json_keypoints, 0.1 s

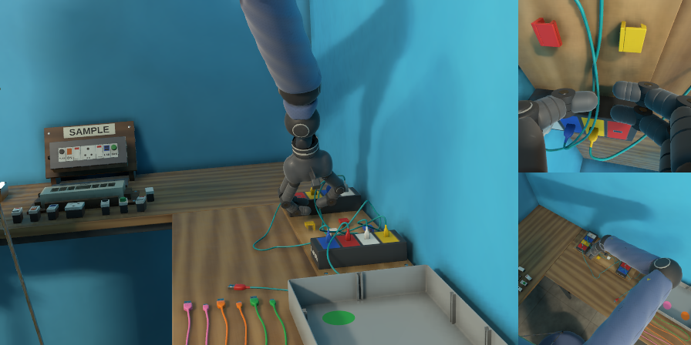R 845 46 42, 20 42 -89, -97 20 -12, 15, tips 0 -20 158, 15 18 160, -15 18 160. Base. Camera 338 -1481 537, 23 94 -24, 96 -26 -6
{"arm": {"points": [821.2, -3.8, 148.3, 862.3, 42.9, 44.1, 827.8, 50.1, 39.8], "thumb": [0.0, -19.7, 158.2], "index": [15.2, 18.2, 160.2], "middle": [-15.2, 18.3, 159.8]}, "base": [0.0, 0.0, 0.000]}

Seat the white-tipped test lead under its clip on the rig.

{"arm": {"points": [823.1, -0.2, 139.1, 864.5, 46.5, 35.0, 829.9, 53.7, 30.6], "thumb": [0.0, -19.0, 158.3], "index": [15.2, 18.4, 160.3], "middle": [-15.2, 18.7, 160.1]}, "base": [0.1, 0.0, 0.000]}
